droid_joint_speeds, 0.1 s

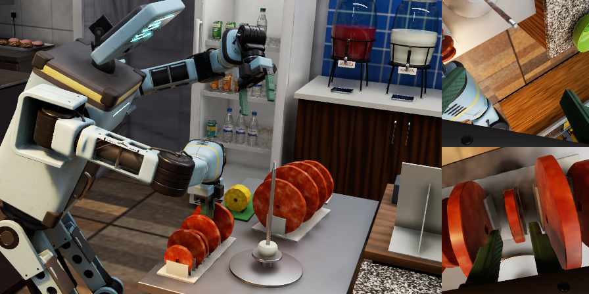R joints 102 15 -95 99 76 -84 102, 434 -9 110, 0 0 -100, 29 96 0, 32. L joints 129 14 -70 73 -78 81 -75, 565 -41 489, 18 -54 -82, 60 -60 53, 110. Torso joints 422. Base. Camera 641 -1656 869, -10 95 -30, 99 12 5

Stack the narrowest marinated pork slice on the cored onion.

[-0.12, -0.03, -0.07, -0.11, -0.11, 0.10, -0.09, 0.71, 0.00, 0.00, 0.00, 0.00, 0.00, 0.00, 0.00, 0.00, 0.000, 0.000, 0.000, 0.00]
